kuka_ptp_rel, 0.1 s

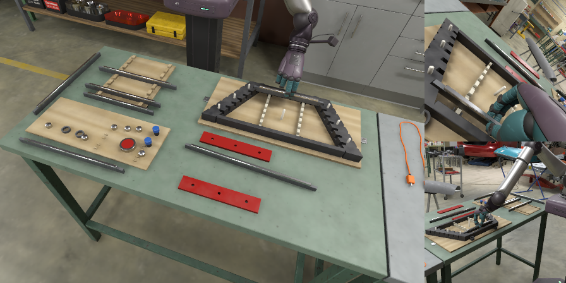R joints -56 55 15 86 -77 49 120, 391 484 914, 7 -1 -100, 100 3 7, 2, tips 16 38 124, 24 56 125, 8 55 125, -10 43 56, -20 39 56. Torso joints 761. Base. Camera 1174 442 1525, -61 -17 -77, -32 95 4

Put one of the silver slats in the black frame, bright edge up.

PTP_REL {A1 -0.08, A2 0.25, A3 -0.08, A4 -0.14, A5 -0.09, A6 -0.06, A7 0.15}
GRIP(0.0)
